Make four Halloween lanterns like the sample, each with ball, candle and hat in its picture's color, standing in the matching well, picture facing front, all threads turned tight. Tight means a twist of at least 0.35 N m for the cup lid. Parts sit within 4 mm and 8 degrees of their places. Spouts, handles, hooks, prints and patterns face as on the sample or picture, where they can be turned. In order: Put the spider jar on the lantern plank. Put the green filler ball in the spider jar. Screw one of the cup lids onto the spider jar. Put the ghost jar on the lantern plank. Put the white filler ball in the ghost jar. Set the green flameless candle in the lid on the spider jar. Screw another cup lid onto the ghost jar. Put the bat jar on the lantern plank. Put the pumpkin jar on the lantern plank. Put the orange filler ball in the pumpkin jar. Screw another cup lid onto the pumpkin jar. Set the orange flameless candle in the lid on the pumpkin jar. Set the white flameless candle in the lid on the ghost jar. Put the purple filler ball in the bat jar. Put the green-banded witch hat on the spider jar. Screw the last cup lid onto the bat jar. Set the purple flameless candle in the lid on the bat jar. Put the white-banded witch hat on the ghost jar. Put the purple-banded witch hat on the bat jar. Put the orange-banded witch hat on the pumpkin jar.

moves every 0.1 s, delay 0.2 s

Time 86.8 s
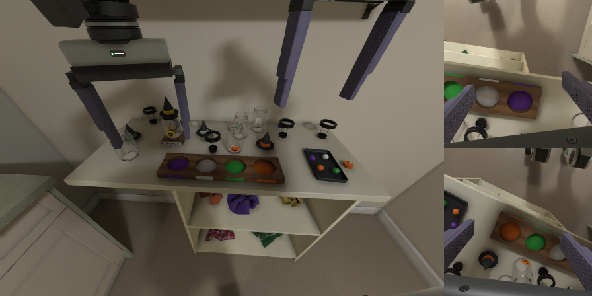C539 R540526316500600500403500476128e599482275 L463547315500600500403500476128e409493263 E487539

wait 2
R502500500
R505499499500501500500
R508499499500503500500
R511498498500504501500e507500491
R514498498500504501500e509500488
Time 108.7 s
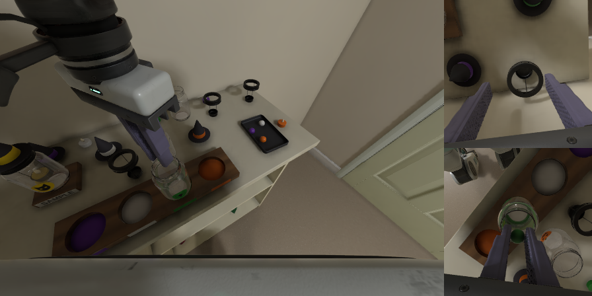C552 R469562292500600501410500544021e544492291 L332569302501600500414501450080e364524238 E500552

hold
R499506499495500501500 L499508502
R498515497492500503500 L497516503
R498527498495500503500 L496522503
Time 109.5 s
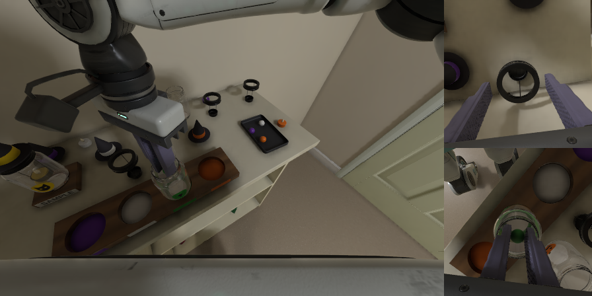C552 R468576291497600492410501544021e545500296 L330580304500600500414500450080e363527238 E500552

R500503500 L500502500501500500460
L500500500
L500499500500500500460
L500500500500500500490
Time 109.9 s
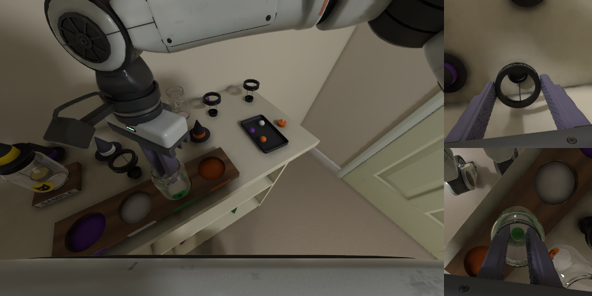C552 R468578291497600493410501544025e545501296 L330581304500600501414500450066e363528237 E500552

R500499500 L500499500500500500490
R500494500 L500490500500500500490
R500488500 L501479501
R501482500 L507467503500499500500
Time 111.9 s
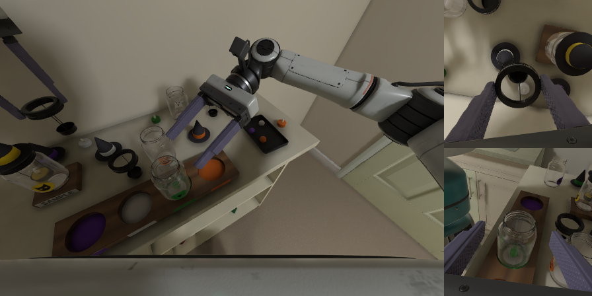C552 R478568299432540438433500574097e586548300 L404551318499600500438499421066e373506254 E500552

R481533483 L550494488500492499500e513484510
R479523482 L550494486500493499500e514483510
R482514485 L549494484500493499500e515482509
R487508488 L549494481500492499500e517482508
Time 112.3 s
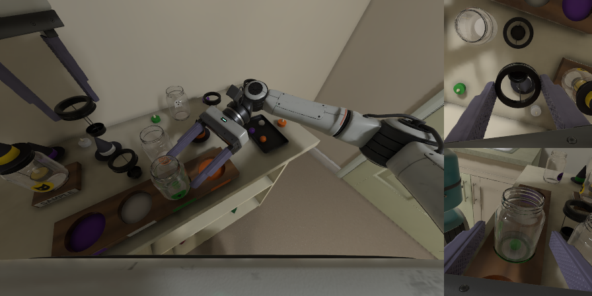C552 R472582294431536438433500575097e584556298 L424549314499600500447499415066e377501258 E500552

R491505491 L548494478500492499500e518481507
R495503496 L547494476500493499500e520480506
L546495475500493499500
R500500500 L544497473500493499500
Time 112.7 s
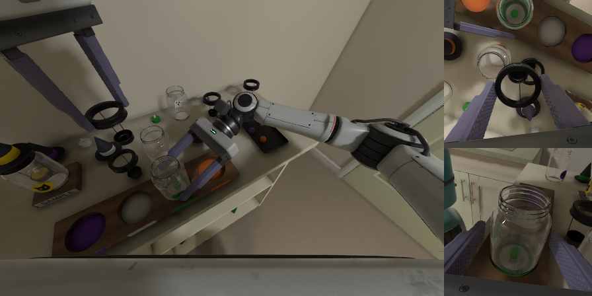C552 R466585290431537438434500575097e581559298 L449546304499600500458500409066e387490263 E500552

L540500473500493499500
L531501479500495499500
R500499500500500500460 L521502485500497499500
R500500500500500500460 L511501492
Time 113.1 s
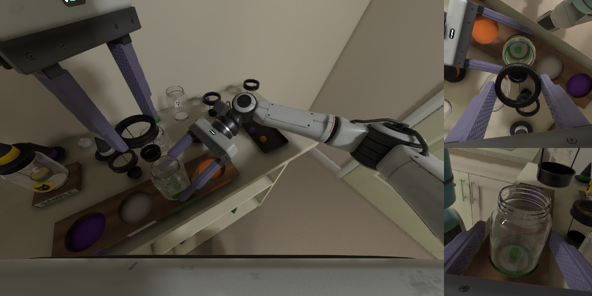C552 R466585290431537438434500575097e581559298 L465546294499600500467500406066e395483264 E500552

R500500500500500500460
L500500501
R500500500500500500460
R500500500500500500460
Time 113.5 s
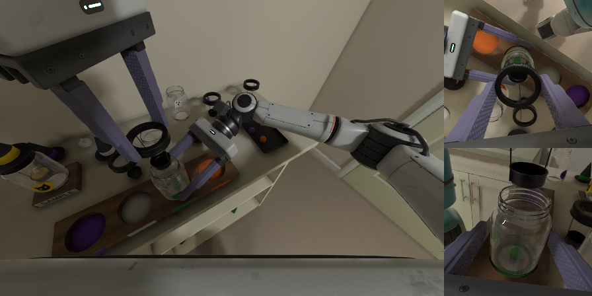C552 R467585289431537438434500575075e581559298 L469546291500600500468500405066e398481265 E500552

R500500500500500500490
R500500500500500500490
R500500500500500500490
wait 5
L500509500499499500506
L499520500e498503502
L499532500e497506505
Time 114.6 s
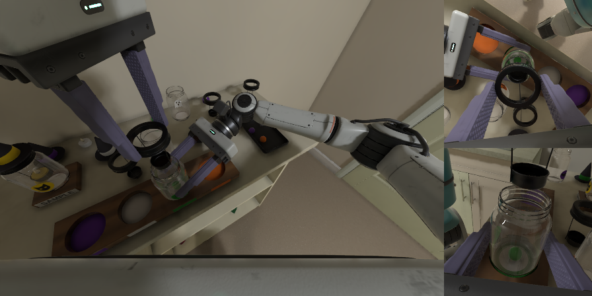C552 R466585289431537438434500575075e581559298 L469547291500600500469500405066e398481265 E500552

L500539500e498509509
L500537500e499508509
L500529500
L500520500
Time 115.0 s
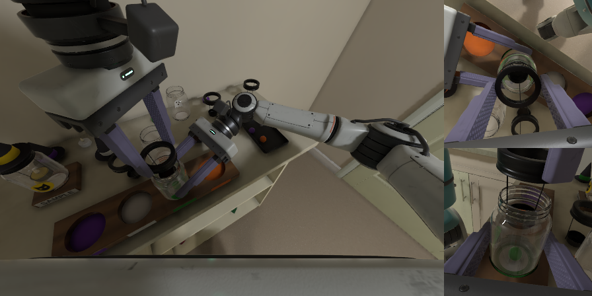C552 R467585289431537438434500575075e581559298 L468563291500600499469499405066e398484269 E500552

L500513500501503499500
L500507500500513499500
L500505500500526500506
L500501500500539500500
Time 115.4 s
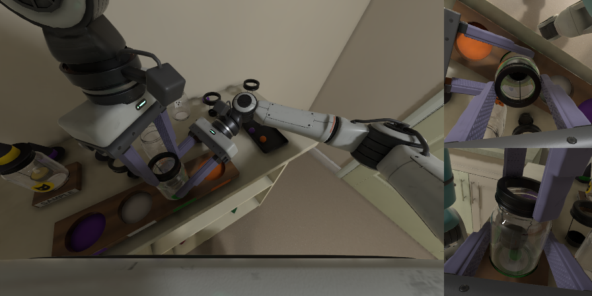C552 R467585289431537438434500575075e581559298 L468570291500600500461500408066e397487271 E500552

L500501500500549500500e497512509
L500501500499553500500
L500501500499554501500
L500501500500554501500e499513509
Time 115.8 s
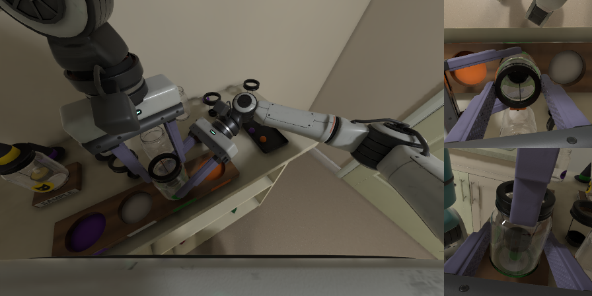C552 R467585289430537438434500575075e581559298 L469570291500600500411500454066e396493275 E500552

L500501500500554500500
L500501500500554500500
L500501500500554501500e500511508
L501501500500553501500
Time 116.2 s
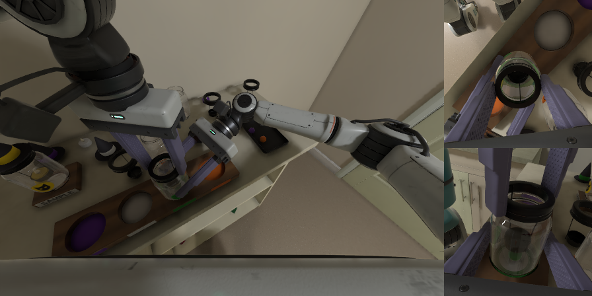C552 R467585289430537438434500575075e581559298 L469570291500600500406500535066e394499279 E500552

L501501500500553501500
L500501500500554500500e500511506
R500500500500500499500 L500501500500554500500
L500501500501554500500
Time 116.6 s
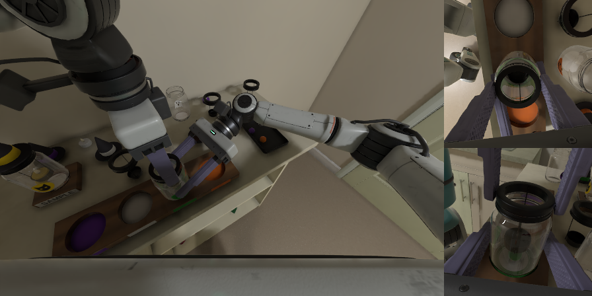C552 R467585289430537438434500575075e581559298 L469570291500600500452500588066e395504282 E500552

L501501500500554500500e501511505
L501501500500554500500
R500500500 L501501500500554500500
L500501500500554500500e500511505
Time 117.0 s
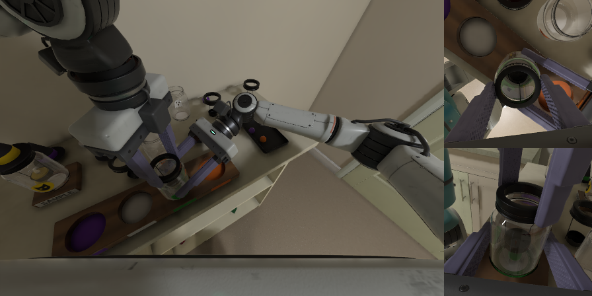C552 R467585289430537439434500575075e581559298 L469570291500600500542500591066e394509285 E500552

L500501500500554500500
L500501500500554499500
L500500500500554500500e500511504
L500501500500554500500
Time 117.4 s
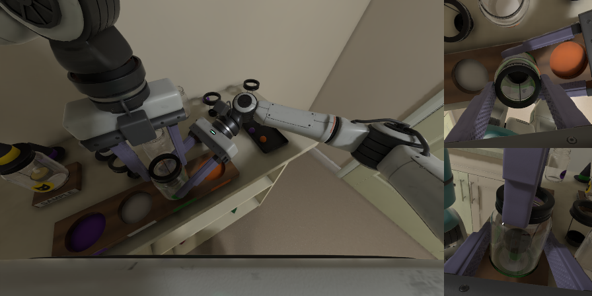C552 R466585290430537439434500575075e581559298 L469571291500600500595500531066e395515287 E500552

L501501499500552500500
L501500499500542500500e501507503
L501500500500530499500
L501500501500516499500
